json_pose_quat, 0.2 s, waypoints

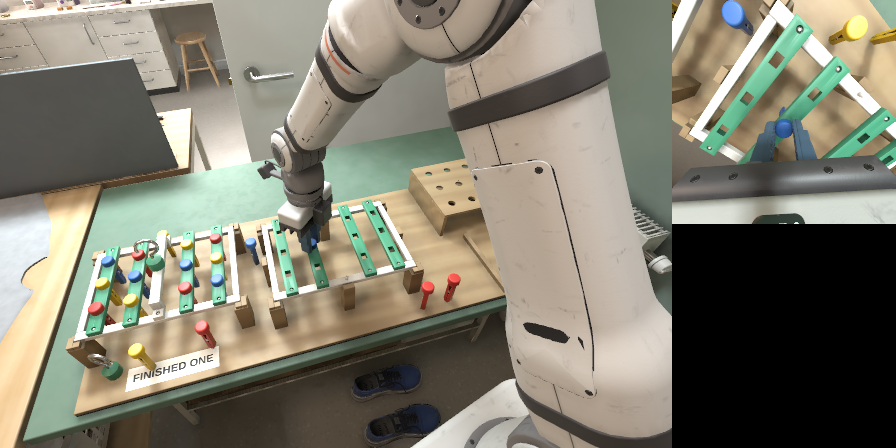R 551 49 113, 1 0 -100, 52 -85 1, 21. Base. Camera 104 221 632, 63 -33 -70, -49 -87 -3
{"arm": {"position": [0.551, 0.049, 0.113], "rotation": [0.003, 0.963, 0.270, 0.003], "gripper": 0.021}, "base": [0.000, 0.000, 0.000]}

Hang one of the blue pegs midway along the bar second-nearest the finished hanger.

{"arm": {"position": [0.551, 0.049, 0.112], "rotation": [0.003, 0.963, 0.270, 0.001], "gripper": 0.036}, "base": [0.001, 0.000, 0.000]}
